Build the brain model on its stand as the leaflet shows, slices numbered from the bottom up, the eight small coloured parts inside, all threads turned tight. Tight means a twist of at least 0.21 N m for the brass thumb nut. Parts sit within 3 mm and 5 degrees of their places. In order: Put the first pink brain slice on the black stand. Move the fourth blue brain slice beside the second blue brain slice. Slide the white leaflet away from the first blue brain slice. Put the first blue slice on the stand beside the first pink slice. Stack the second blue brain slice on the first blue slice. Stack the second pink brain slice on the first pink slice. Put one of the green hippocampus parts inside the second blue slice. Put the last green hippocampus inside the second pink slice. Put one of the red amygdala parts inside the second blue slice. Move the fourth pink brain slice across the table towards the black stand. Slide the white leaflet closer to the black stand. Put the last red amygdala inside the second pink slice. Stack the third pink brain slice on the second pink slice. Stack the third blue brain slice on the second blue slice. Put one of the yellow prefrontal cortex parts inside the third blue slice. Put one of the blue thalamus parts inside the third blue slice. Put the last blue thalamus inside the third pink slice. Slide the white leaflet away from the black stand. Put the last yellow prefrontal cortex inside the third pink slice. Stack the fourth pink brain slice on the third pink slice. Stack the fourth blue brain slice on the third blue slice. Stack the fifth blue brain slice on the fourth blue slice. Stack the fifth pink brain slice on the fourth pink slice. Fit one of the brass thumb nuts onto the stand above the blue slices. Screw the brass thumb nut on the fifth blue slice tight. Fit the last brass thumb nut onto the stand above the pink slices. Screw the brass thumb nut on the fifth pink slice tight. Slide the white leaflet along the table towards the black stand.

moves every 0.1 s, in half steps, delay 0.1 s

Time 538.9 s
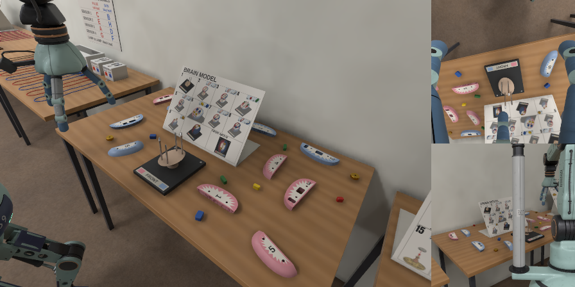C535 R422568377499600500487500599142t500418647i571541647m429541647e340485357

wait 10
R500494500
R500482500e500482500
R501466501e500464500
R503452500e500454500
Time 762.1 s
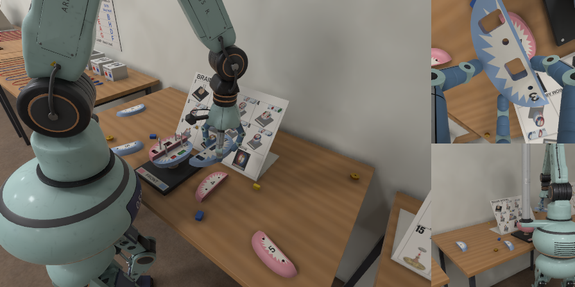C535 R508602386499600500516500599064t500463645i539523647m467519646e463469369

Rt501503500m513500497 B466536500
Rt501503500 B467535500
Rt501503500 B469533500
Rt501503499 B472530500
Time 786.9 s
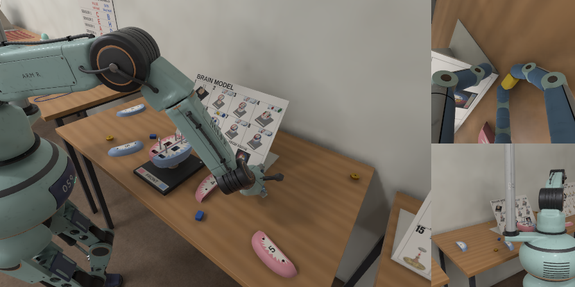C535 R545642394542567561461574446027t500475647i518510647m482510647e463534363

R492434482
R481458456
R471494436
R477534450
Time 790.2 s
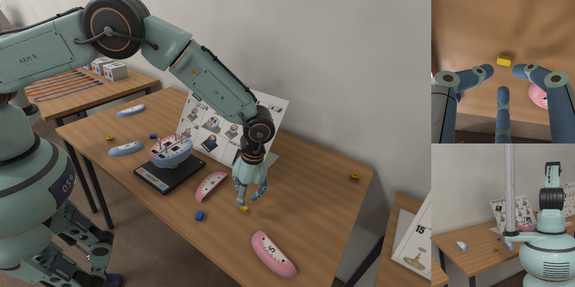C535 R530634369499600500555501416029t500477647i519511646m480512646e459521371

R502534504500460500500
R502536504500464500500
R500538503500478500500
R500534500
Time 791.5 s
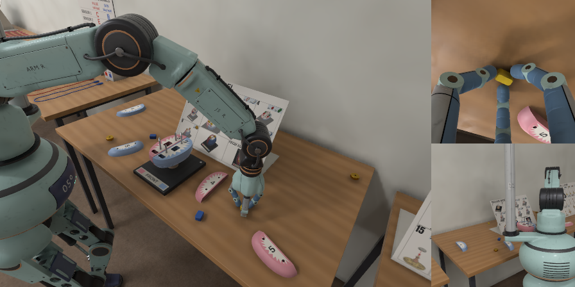C535 R530646370499600500578501437022t500482647i517509647m483510647e462530371

Ri496498500m504498500
Ri495498499m505497499
Ri496498499m505497499
Ri495497499m505497499
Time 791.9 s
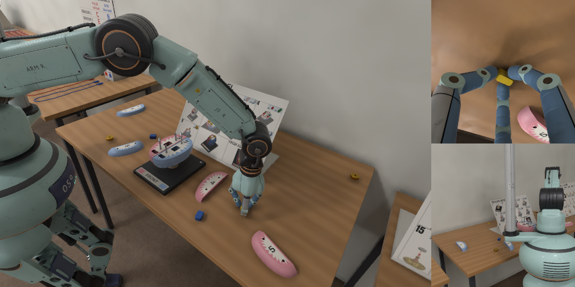C535 R530646370499600500578501437016t500483647i514508648m486508648e462530371

Ri494497498m506497498
Rm507497497
Rt500501499i492498497m508498497
R500496500i491499497
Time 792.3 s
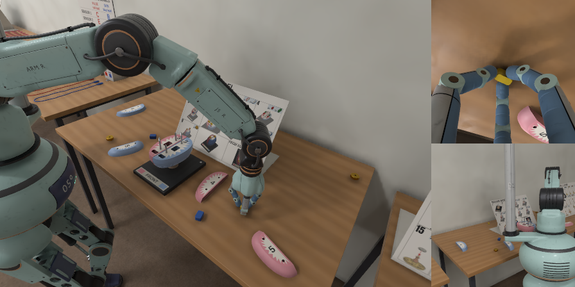C535 R530646370499600500578501437014t500482647i513506648m487506648e462530371

R500478500t500502498i491500496m509499496
R496454502
R477432511
R450420525
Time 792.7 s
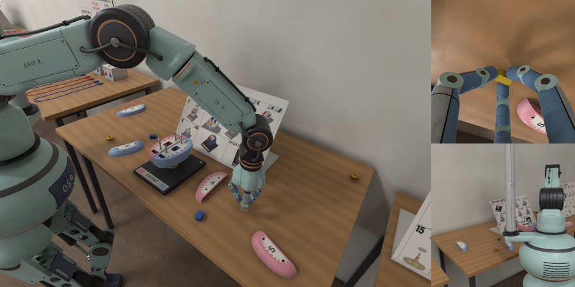C535 R528637371499600500578501437014t500483646i512507647m488507648e459521372

R421420540
R401428551
R391434556
R387438557
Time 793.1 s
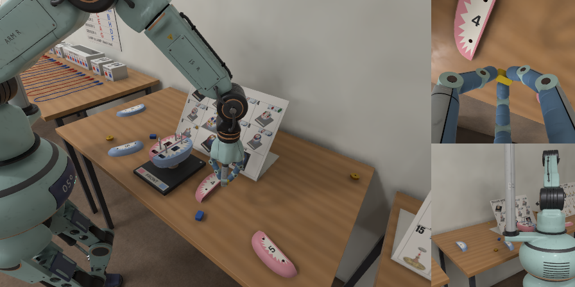C535 R511623379500600500578500437014t500483646i512507647m488507648e450503376

R384442557501502501500
R383444559t500499502
R386450559t500501502
R387454557t500502501
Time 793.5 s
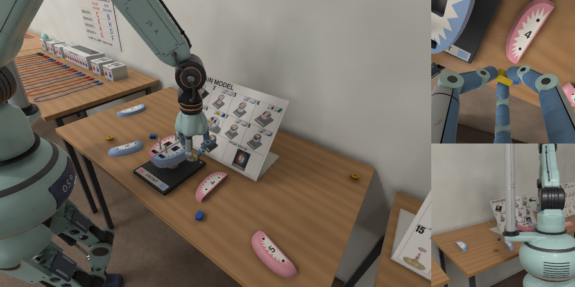C535 R484609393500600500577500436014t500483647i512507647m488507648e428480383

R398464551t500501500
R416478543t500499499
R438496533
R459510522
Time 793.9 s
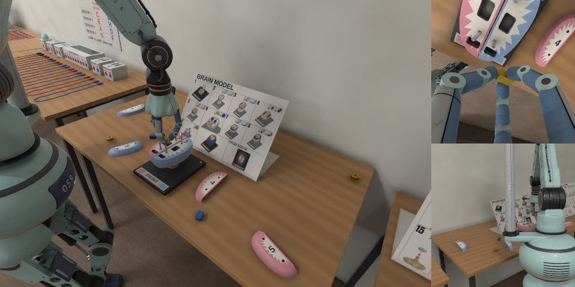C535 R465604402500600500577500436014t500483647i512507647m488507648e414472385

R481512510
hold
R500500500
hold
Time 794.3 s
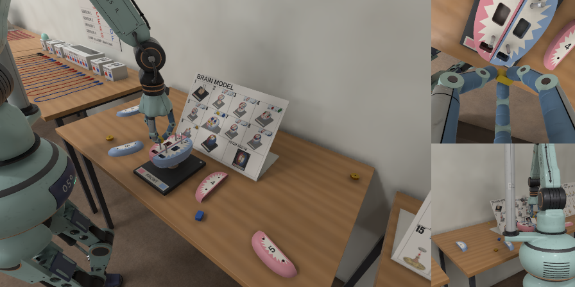C535 R462605403499600500577501436014t500482646i512507647m488507648e414472386

R499502501
R497516503497496497500
R496530504494492495500
R499544504
R500554500499498499500
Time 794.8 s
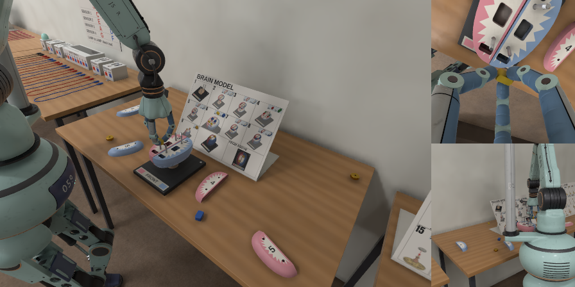C535 R462608404501600498579498439014t500482646i512507647m488507648e416473387

R501552499
R500540500
R499524501
R500512500
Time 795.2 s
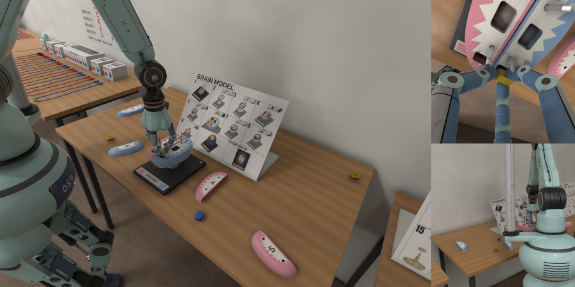C535 R462620404501600497579497439014t500482646i512507647m488507648e425480391

R500506500
R500506500
hold
R500502500
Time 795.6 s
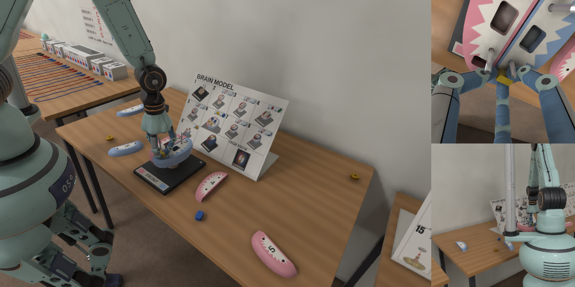C535 R462621404502600497579497439014t500482646i512507647m487506648e426480391

hold
hold
Rt500495500i503502500m497502500
hold
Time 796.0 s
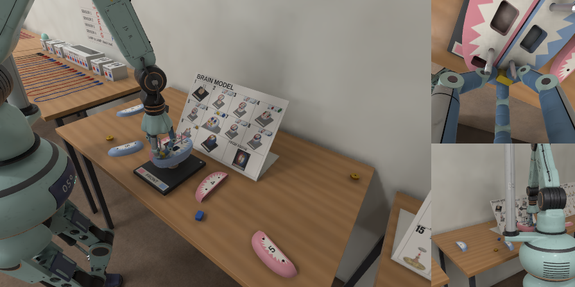C535 R462621404502600497579497439015t500481646i512507647m487507648e426480391

Rt500494500i503502500m497502500
Rt500495500i503501499m497502499
Ri504502500m497502500
Ri502501500m498501500
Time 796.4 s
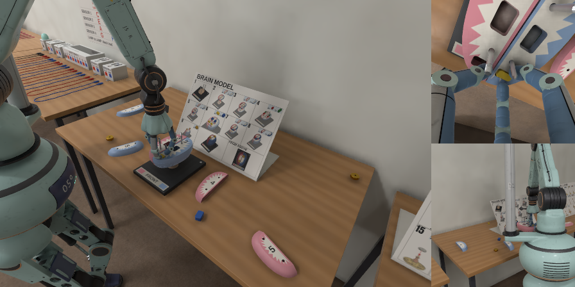C535 R462621404502600497579497439024t500475646i515509647m484509647e426480391

hold
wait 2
R500484500
R500466500
R500450500
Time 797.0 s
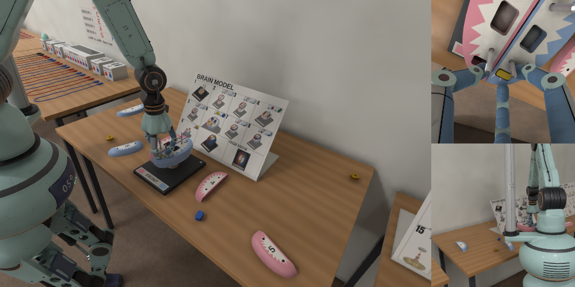C535 R462620404502600498579497439027t500474646i517510647m483509647e425480391

R500440500
R500440500
R500450500i501500500
R500472500m500501500
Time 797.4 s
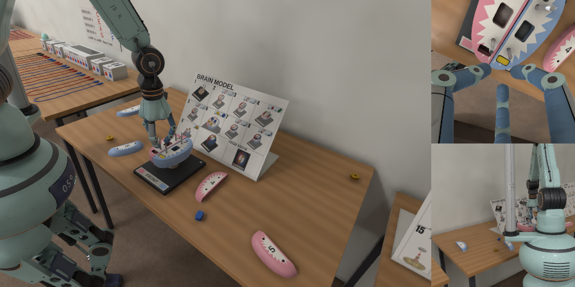C535 R462608404502600498579497439027t500474646i517510647m483509647e415473387

hold
Rm499501499
hold
R501498499t500497500i507504499m493504499
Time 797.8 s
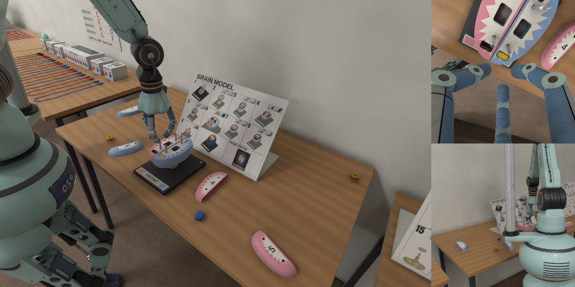C535 R462604404502600498579497439028t500474646i518510647m483510647e413472386

R508492491m493504500
R519488476500498500500
R536500457500496500500
R552520439501494501500
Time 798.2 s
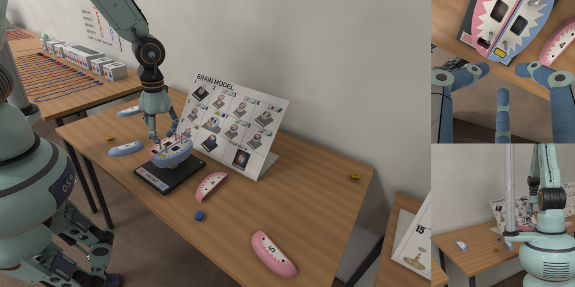C535 R465603400502600498580497440040t500471646i524514646m476514646e414472384

R561538426500492503500
R568550418500492503500
R569558414500490500500
R568560416500490500500
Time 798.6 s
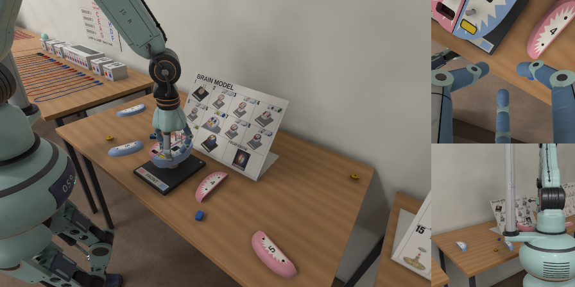C535 R478612384499600499583500445041t500471646i524514646m475514647e429481378

R565562421500492500500
R560562427500492500500
R549558439
R539554454500496500500
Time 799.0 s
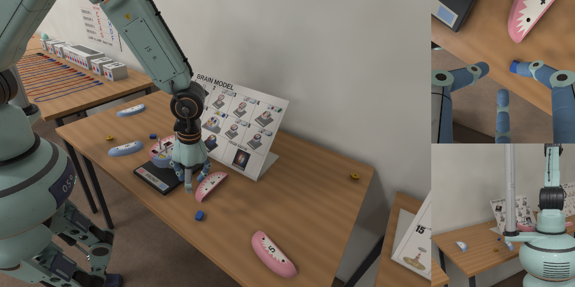C535 R491623370499600500586501450041t500471646i524514646m475514647e440490372

R525546472
R513538485500498497500
R505520494
R501506499
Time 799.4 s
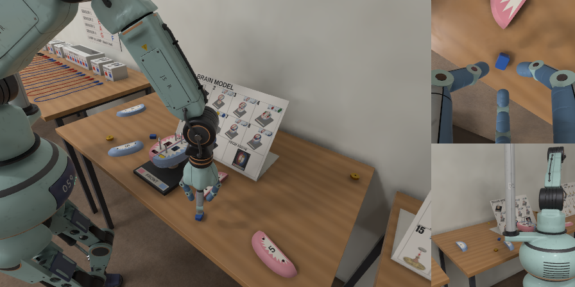C535 R497634362499600501588502452041t500471646i524514646m475514647e448500367

R500500500
hold
R500502500
R499514499500492500500
